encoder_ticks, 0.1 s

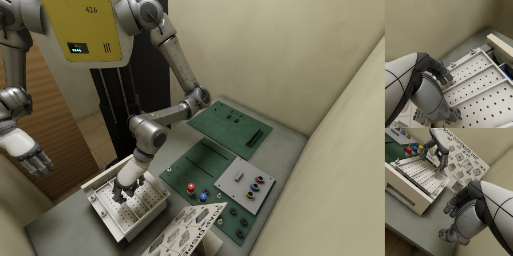R joints 2 24 -21 136 31 -83 -2, 466 -164 213, 6 6 -100, 73 68 9, 33, tips 15 26 135, 25 75 135, 6 76 135, -11 76 131. L joints 21 33 -40 112 37 -66 4, 567 118 149, 1 0 -100, -65 76 -1, 60, tips 12 -12 134, 26 -88 136, 7 -88 135, -11 -45 64. Torso joints 927. Base. Camera 916 234 752, -72 18 -67, 19 98 6
2066,2324,1809,3601,2396,1104,2023,33,15,26,135,25,75,135,6,76,135,-11,76,131,2292,2422,1597,3326,2472,1297,2090,60,12,-12,134,26,-88,136,7,-88,135,-11,-45,64,927,0,0,2048

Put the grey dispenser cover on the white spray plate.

2066,2324,1809,3601,2395,1104,2023,33,15,26,135,25,75,135,6,75,135,-11,76,131,2227,2437,1663,3366,2392,1268,2191,77,11,-3,134,25,-98,136,7,-98,135,-11,-44,70,927,0,0,2048
